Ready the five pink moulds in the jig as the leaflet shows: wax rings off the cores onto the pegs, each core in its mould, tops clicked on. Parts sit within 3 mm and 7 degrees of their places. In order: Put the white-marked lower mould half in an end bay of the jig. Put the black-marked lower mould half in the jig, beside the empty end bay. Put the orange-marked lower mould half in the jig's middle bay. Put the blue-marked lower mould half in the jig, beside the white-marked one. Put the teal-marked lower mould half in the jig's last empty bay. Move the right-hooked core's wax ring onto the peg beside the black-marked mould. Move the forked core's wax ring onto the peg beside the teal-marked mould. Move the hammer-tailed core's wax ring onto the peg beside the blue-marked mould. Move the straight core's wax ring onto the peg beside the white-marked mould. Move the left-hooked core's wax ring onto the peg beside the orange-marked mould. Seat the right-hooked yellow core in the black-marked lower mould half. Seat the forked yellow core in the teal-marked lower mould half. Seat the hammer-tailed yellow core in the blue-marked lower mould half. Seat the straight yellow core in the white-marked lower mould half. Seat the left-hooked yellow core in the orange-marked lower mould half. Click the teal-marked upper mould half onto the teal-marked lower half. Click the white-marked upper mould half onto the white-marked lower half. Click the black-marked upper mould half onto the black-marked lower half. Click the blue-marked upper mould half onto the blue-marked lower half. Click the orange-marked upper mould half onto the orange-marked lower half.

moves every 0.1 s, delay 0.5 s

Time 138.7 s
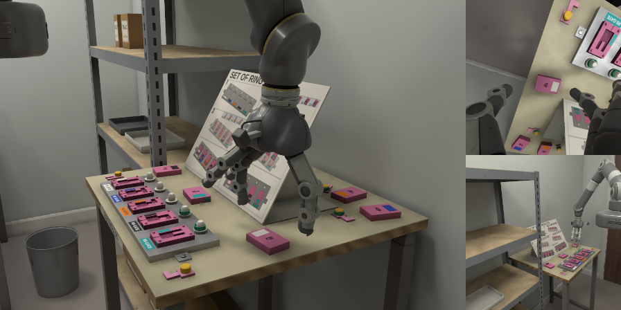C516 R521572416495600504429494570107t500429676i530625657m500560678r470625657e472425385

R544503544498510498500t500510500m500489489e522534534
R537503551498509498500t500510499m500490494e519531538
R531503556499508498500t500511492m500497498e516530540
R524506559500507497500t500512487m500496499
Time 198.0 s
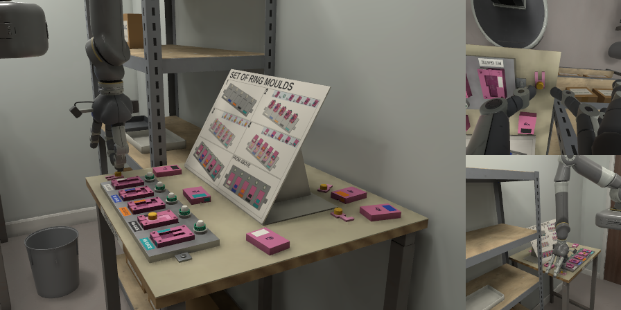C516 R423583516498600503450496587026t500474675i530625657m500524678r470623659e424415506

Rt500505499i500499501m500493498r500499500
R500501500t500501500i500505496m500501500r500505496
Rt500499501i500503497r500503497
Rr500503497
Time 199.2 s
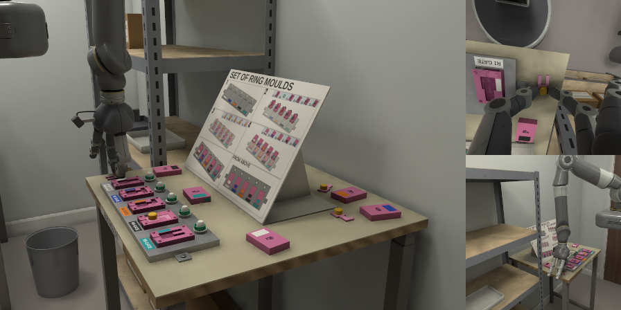C516 R424588515498600503447496585016t500480676i530621660m500519678r470622659e426420509

R500498500t500508497i500493505m500489496r500491507
R500491499i500495504r500494504
R501483497500502500500i500495503r500498501
R504479489500509500500i500494504m500489496
R508479478500517500500r500503498
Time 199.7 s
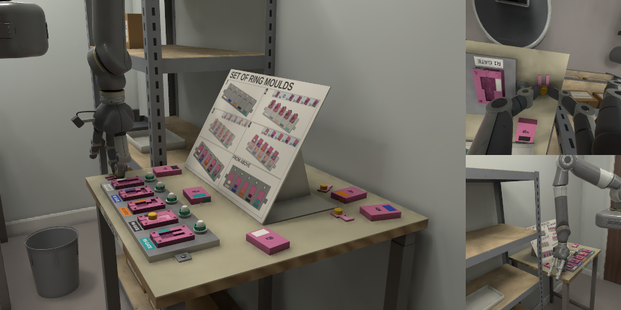C516 R424588515498600503447496585012t500482676i530617663m500517678r470618662e426420509

R515484466500527500500i500494503r500504498
R520490458500536500500
R524494460500540500500
R527496464499540501500i500495503
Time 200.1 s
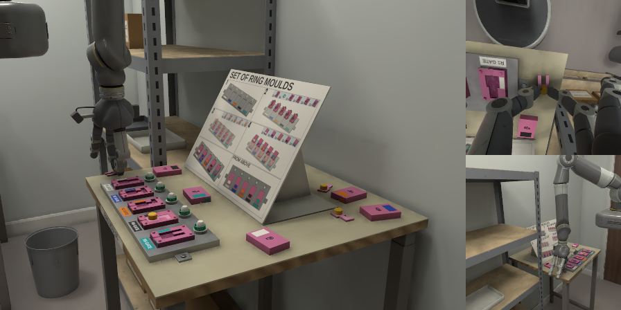C516 R424583514498600503450496587012t500482675i530610669m500517678r470605672e426414505

R529497468499540501500i500494503r500499500
R530498470499540500500
R530499469499540500500r500497501
R530499468499540500500i500497501r500495503e533499462
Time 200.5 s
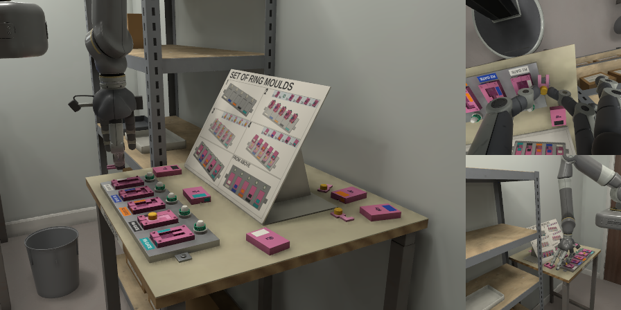C516 R431576498500600504494496600011t500482675i530603673m500517678r470607671e437408495

R529499466499540500500r500493504e531499459
R528499464500540500500e527499459
R525499463500540500500e524499457
R523499461500540500500e521499455
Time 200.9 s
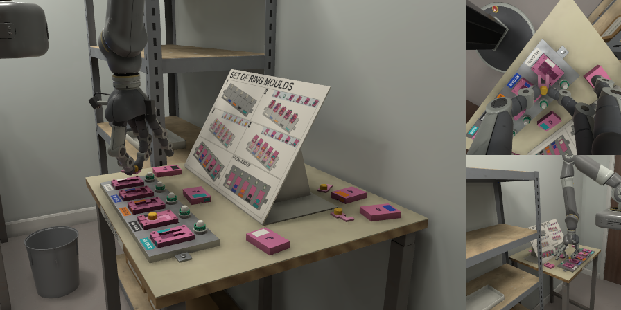C516 R444575484502600502555497584011t500482675i530597675m500517678r470606671e453408481

R520499458500541499500e517499454
R518498456499541499500e514499452
R515498455499540500500e510498451
R512498454500540500500e506498451
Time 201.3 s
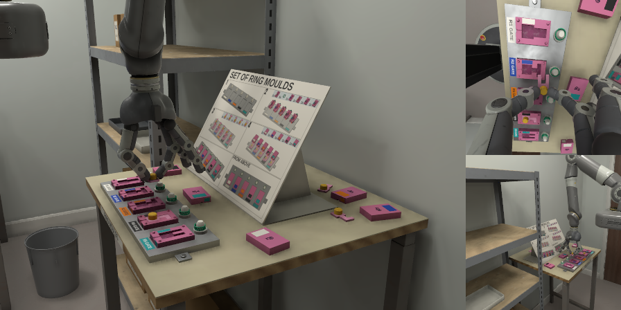C516 R457575468502600500594498535011t500482675i530595676m500517678r470600675e465407462

R508498454500540500500
R505499455500538499500
R502502462500531499500
R499506471500523499500
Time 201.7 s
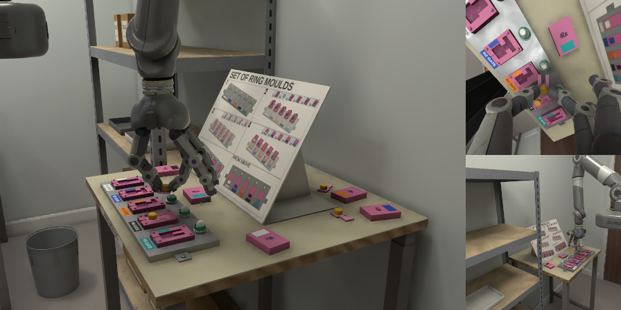C516 R466574449502600498596497472011t500482675i530595676m500517678r470599675e471407440

R499511483499514499500
R500514493499507499500
R500511499
R500507500
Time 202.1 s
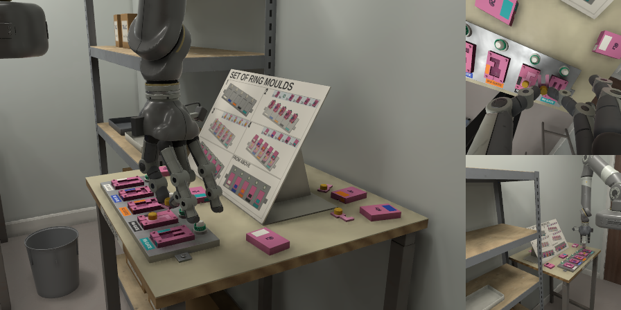C516 R469574429501600498563497423011t500482675i530595676m500517678r470599675e472407418

hold
R500501500500500500500
hold
hold
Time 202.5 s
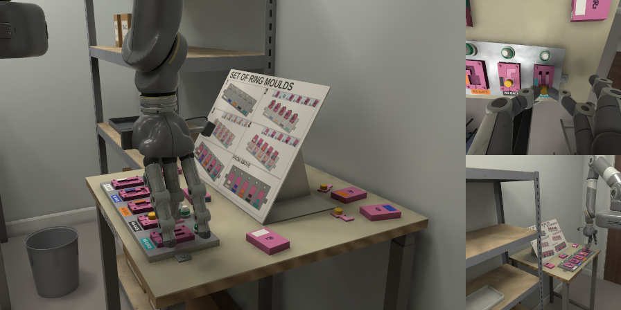C516 R468579423502600497547496412011t500482675i530595676m500517678r470599675e474413410

R500501500500504500500
R500502500500508500500
R500504500500506500500
R500505500
R500504500
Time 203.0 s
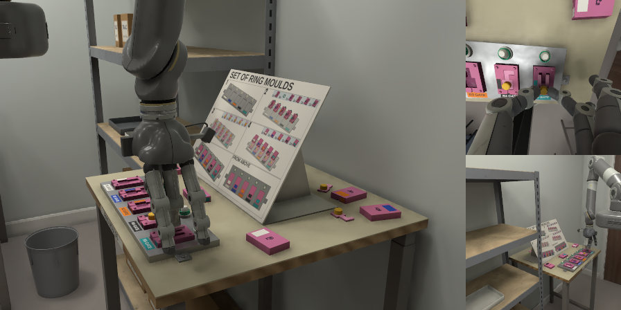C516 R468580423502600497547496412011t500482675i530595676m500517678r470599675e475414409

R500502500
R501501500
hold
R500500499
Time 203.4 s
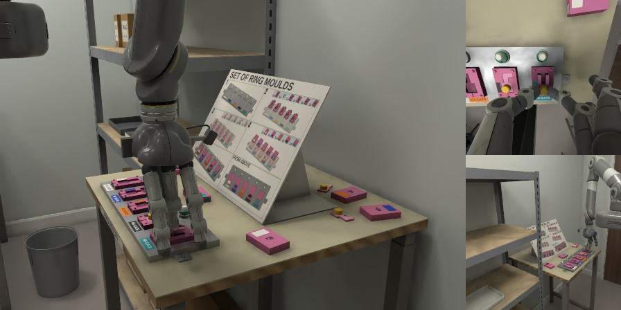C516 R468581423502600497540496409011t500482675i530595676m500517678r470599675e476416408

R498500499
R498500500
R499500502
R500500502
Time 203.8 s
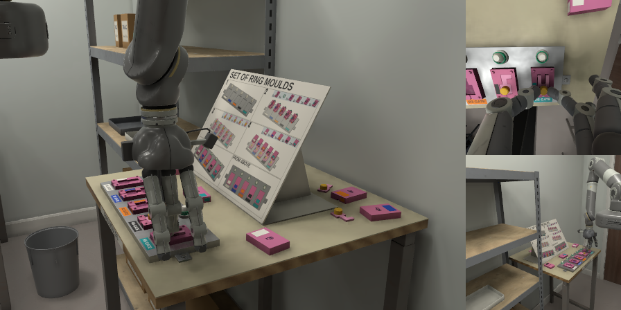C516 R469582423502600497540496409011t500482675i530595676m500517678r470599675e476416408

R501500502
R501500500
hold
R500500499
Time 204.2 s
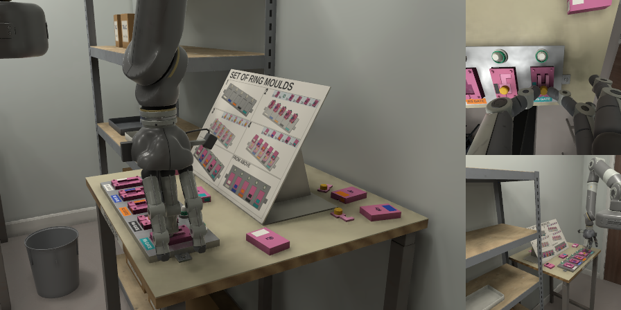C516 R468582422502600497540496409011t500482675i530595676m500517678r470599675e476417408

hold
hold
Rt500505498m500491497r500499500
R500501500t500502499m500497499
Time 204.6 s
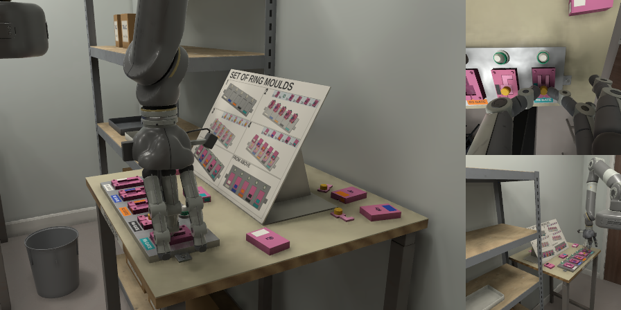C516 R469583423502600497540496409011t500482675i530595676m500517678r470599675e476417408

Rt500499500m500501500r500501500
Rt500498500m500502500r500501500
Rt500496500m500503500
Rt500495500m500503499
hold
R500500500t500495501m500501500
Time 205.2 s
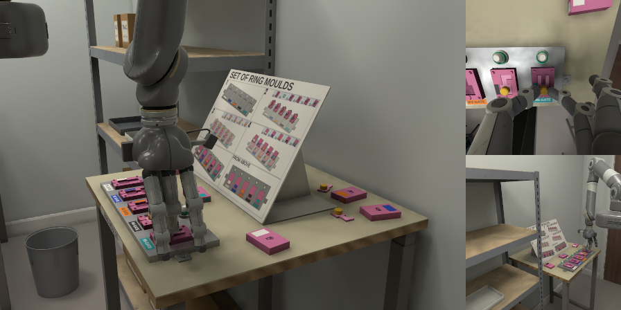C516 R469583423502600497540496409012t500482675i530595676m500518678r470598675e476417408

hold
Rt500496501
R500499500t500498500i500514493r500511493
R500498500t500499500i500520489r500518488
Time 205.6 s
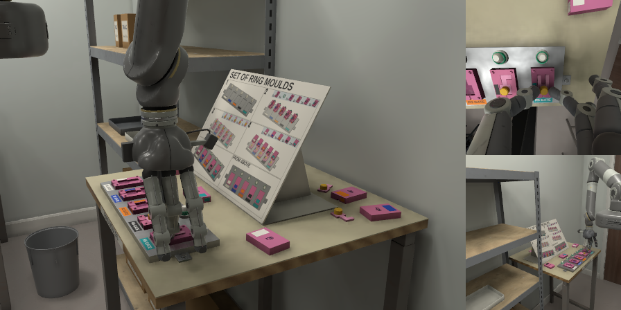C516 R469583423502600497540496409018t500480675i530595676m500521678r470599675e476417408

R500497500i500523486m500501500r500519487
Ri500515489r500515489
Ri500510492r500509493
Ri500506495r500505495
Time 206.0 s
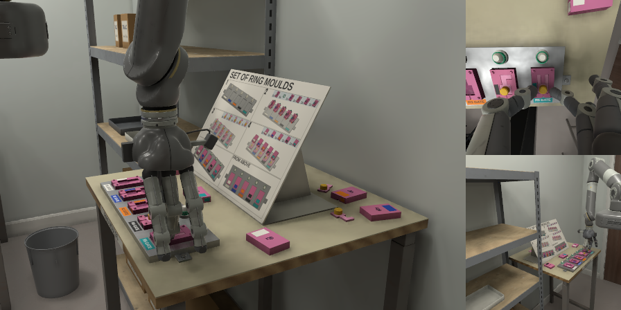C516 R469583423502600497540496409023t500476676i530595676m500522678r470599675e476417408

Ri500504496
R500498500t500499500m500501500r500502498
R500490500i500501499
R501481502i500503497
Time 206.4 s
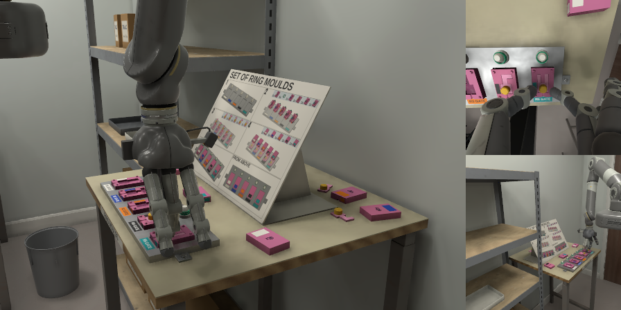C516 R469582423502600497540496409024t500475676i530619662m500523678r470621661e476416408

R506474508500499500500i500503497
R512471514i500505496e482467540
R514472517500499501500e480470549
R514478517i500505496e482478553
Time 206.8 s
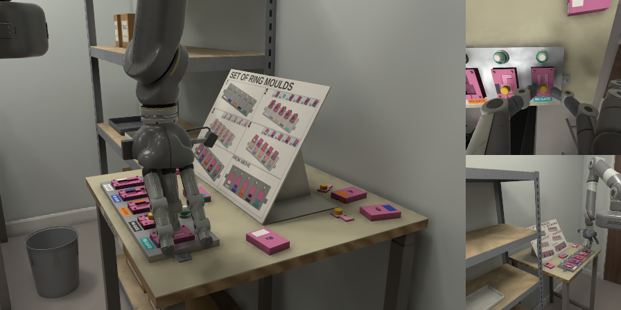C516 R469581423502600497540496409025t500475676i530620661m500523678r470624657e475414409

R514483517500499500500i500503497e484486554
R515485518500498500500i500501499e483490552
R514485517e482492546
R515482519499499500500e479492542
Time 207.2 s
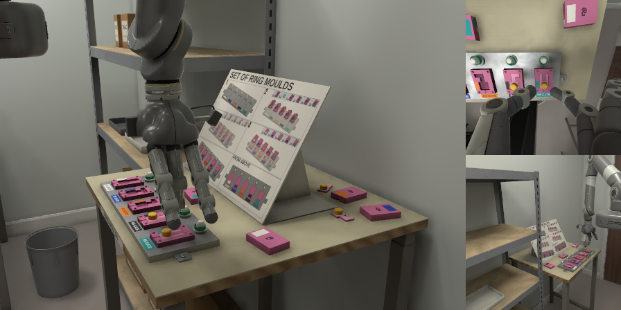C516 R472569427502600497541496409026t500474676i530621660m500524678r470625657e467400424

R520478524499498500500e476491538
R522477526e476492531
R525474530500498500500e477492524
R530469536500497500500e476492523
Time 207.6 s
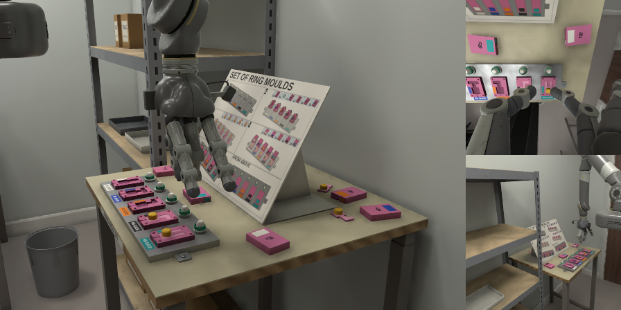C516 R479561435502600497543497410026t500474676i530625657m500524678r470625657e459395446

R533467541500497500500
R533467543500496500500
R534466543
R534465542500498500500
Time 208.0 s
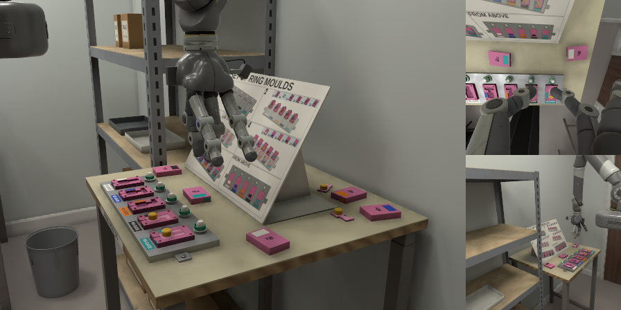C516 R487551445502600497545497411026t500474676i530625657m500524678r470625657e449390459

R534465541
R534464542499499501500
R534468543500498501500
R534475543501496500500
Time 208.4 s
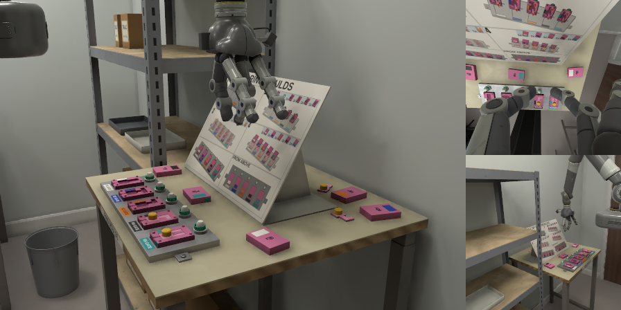C516 R502536464502600497549497413026t500474676i530625657m500524678r470625657e440389468

R532488542503493498500
R530503541504490496500
R527518540507493494500
R525532538511501493500
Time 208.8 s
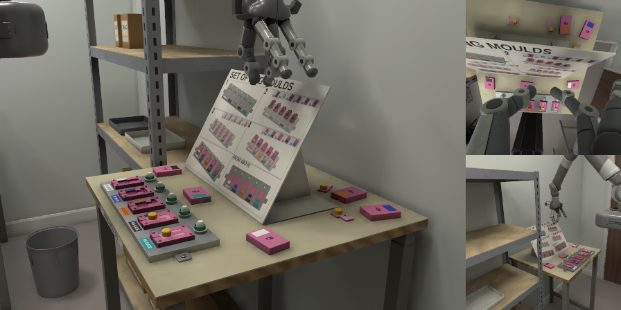C516 R517520482502600496551496414026t500474676i530625657m500524678r470625657e439391474

R522543534513512492500
R519548530514524491500
R514548527512532492500
R509546522508535494500
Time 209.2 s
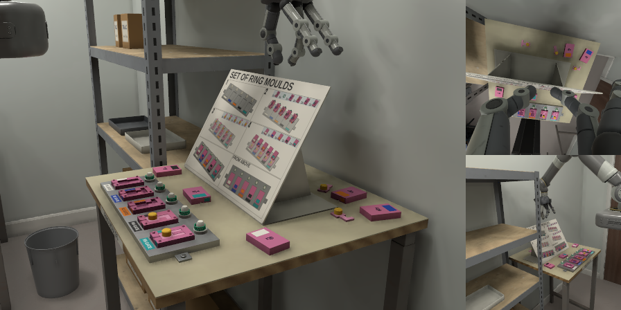C516 R531517501505600500560497420026t500474676i530625657m500524678r470625657e445400479

R505545518504535497500
R502544514500534501500
R499544512498534506500
R495545510498533510500
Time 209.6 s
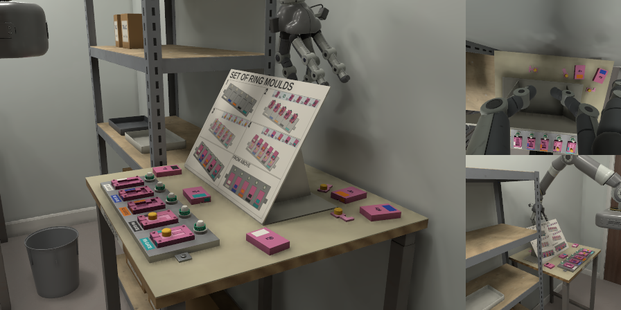C516 R540535516518597514538507408026t500474676i530625657m500524678r470625657e451411486

R493546507498529513500
R493546503499524515500
R494541501500518513500
R497530500501509507500
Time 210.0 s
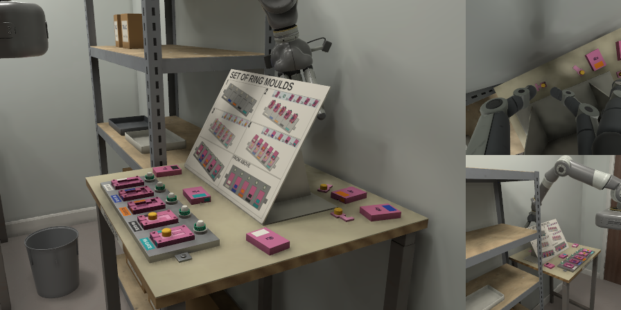C516 R542554524523597506486509401026t500474676i530625657m500524678r470625657e448433503

R498518500501503503500
R499510500501501501500
R500506499
R501502500
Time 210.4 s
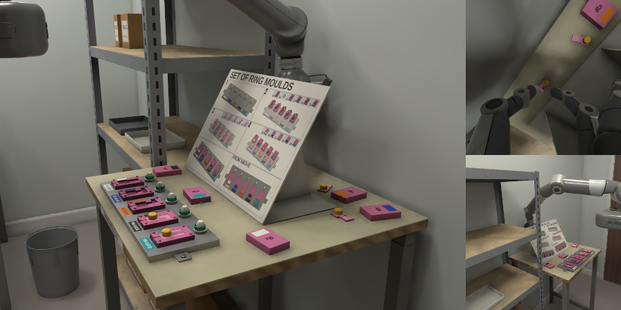C516 R539575527503600496446498416026t500474676i530625657m500524678r470625657e456459503

hold
hold
hold
R500503499500510500500
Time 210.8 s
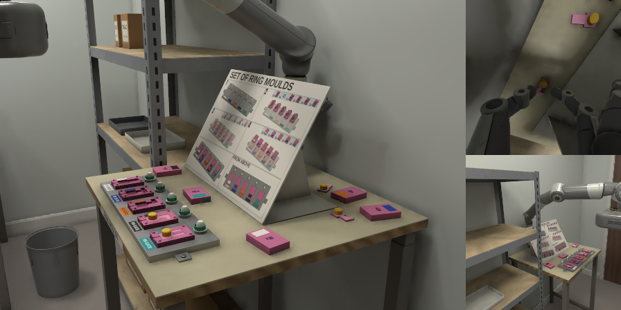C516 R538582527498600497441496419026t500474676i530625657m500524678r470625657e458464501

R500505498500518500500
R500509498500512500500
R500511499500504500500
R500509499
R500506499
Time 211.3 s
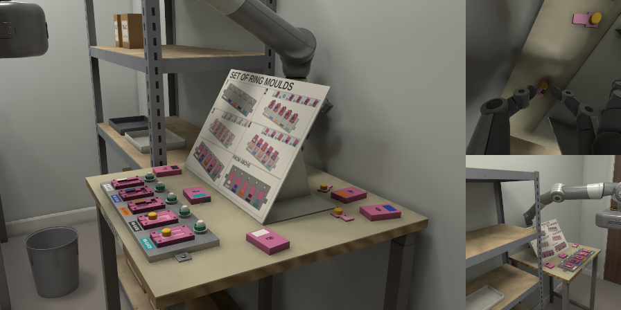C516 R538582527498600497440497420026t500474676i530625657m500524678r470625657e458465501

hold
hold
hold
R501500500
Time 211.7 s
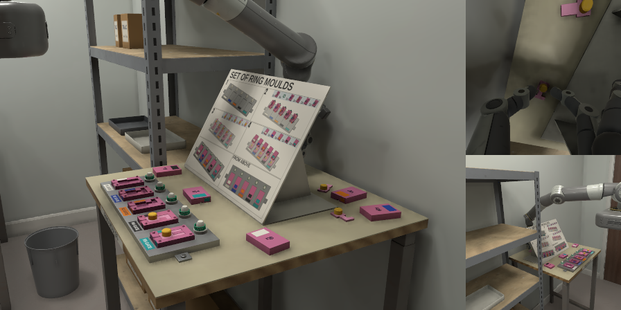C516 R538587526497600497428496431026t500474676i530625657m500524678r470625657e459468501

hold
R501500499
hold
hold
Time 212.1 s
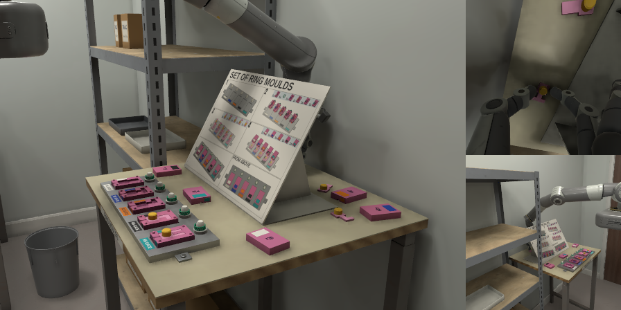C516 R538588526497600497428496431026t500474676i530625657m500524678r470625657e459469501

hold
Rt500504500m500495500
hold
Rt500504500
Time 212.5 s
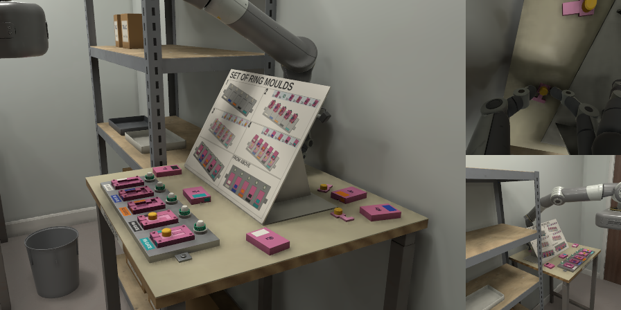C516 R538588526497600497428496430026t500474676i530625657m500524678r470625657e459469500

Rt500504500m500495500
Rt500504500m500495500
Rt500504500
Rt500501500m500498499
Rt500503499i500497502m500494498r500497503
Rt500506498i500493506m500490496r500493506
